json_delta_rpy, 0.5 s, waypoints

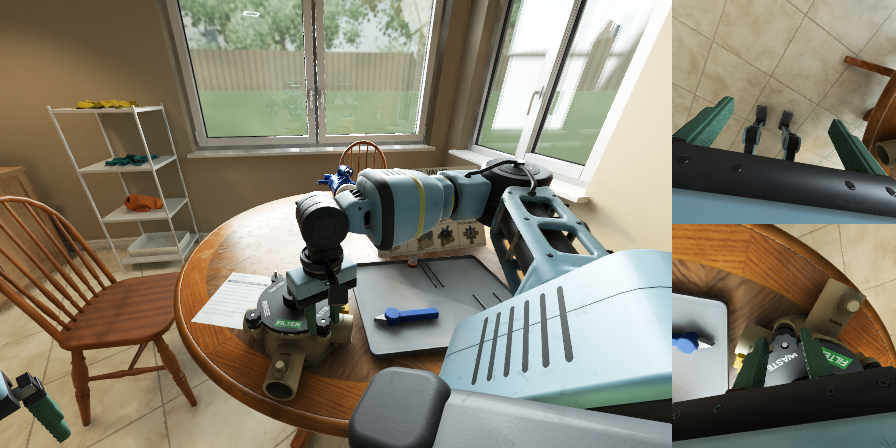R 401 -351 892, 0 0 -100, 42 91 0, 37. L 538 30 928, 0 0 -100, 0 -100 0, 110. Base. Head -56 27. Camera 187 -76 1270, 50 -74 -45, -83 -56 0

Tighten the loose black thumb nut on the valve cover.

{"right": {"grip": 0.00}, "left": {"position": {"x": 0.0, "y": -0.1, "z": 0.3}}, "base": {"forward": 0.1, "left": 0.0, "turn_left": 0.0}, "head": {"pan": 0.0, "tilt": -0.1}}
